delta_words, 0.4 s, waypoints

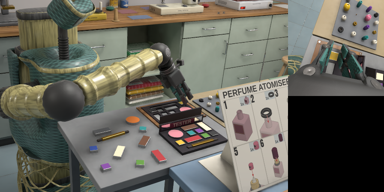R 196 595 1305, 52 83 19, 48 -10 -87, 25. Camera 641, 2 42 91, 100 -5 0

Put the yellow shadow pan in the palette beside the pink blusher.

R right 3 down 6 near 1 tipaway 2 tipleft 7 close 2
